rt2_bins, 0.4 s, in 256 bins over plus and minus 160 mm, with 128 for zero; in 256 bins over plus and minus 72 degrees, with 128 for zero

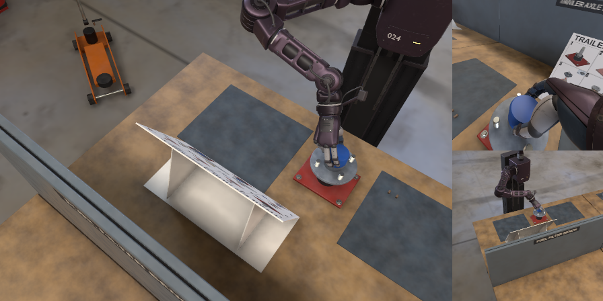R 474 -65 138, -1 45 -89, 100 -2 -2, 54, tips 11 6 104, 20 71 105, 6 72 105, -8 36 47, -19 35 42. Base. Camera 1088 -125 974, -50 -22 -84, -41 91 0

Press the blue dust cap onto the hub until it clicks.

0 128 128 128 128 128 128 0 130 118 128 128 139 128 128 139 128 128 127 130 129 127 131 128 128 128
